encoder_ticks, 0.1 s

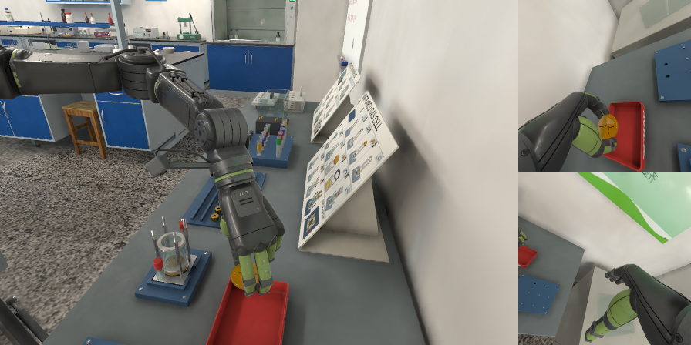R joints 117 37 -76 95 82 -98 56, 502 -148 423, 0 0 -100, 100 0 0, 96, tips 15 -12 123, 21 106 124, 4 106 125, -13 107 122, -28 104 102. L joints 87 44 -95 73 96 -45 -14, 629 233 112, 4 3 -100, -78 63 -1, 43, tips 15 -17 124, 23 -75 125, 6 -76 126, -10 -42 56, -22 -42 51. Torso joints 449. Base. Camera 787 -55 467, -38 79 -48, 90 44 1
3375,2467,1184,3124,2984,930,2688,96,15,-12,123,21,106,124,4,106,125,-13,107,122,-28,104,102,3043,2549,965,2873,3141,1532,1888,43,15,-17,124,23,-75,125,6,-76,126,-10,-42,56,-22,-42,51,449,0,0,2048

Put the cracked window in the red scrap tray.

3375,2468,1184,3125,2984,929,2688,96,15,-12,123,21,106,124,4,106,125,-13,107,122,-28,104,102,2966,2510,1017,2773,3229,1528,1673,29,15,-29,122,23,-70,124,6,-70,124,-10,-42,56,-22,-42,51,449,0,0,2048
